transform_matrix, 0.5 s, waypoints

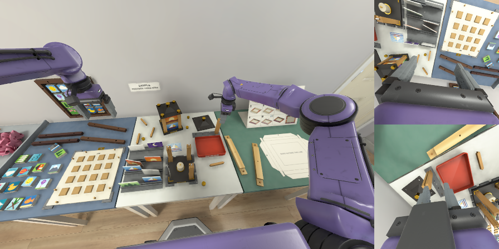R 620 -273 182, -1 1 -100, -96 28 1, 37. L 541 300 351, 0 0 -100, 0 100 0, 94. Base. Camera 129 -9 701, 67 -8 -74, -11 -99 0
right matrix: -0.285 -0.959 -0.006 0.620 -0.959 0.285 0.008 -0.273 -0.006 0.008 -1.000 0.182; gripper: 0.037
left matrix: -1.000 0.000 0.001 0.541 0.000 1.000 0.000 0.300 -0.001 0.000 -1.000 0.351; gripper: 0.094
base: 0.000 0.000 0.000

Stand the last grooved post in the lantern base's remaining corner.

right matrix: -0.318 -0.948 0.002 0.654 -0.948 0.318 -0.001 -0.300 0.001 -0.002 -1.000 0.176
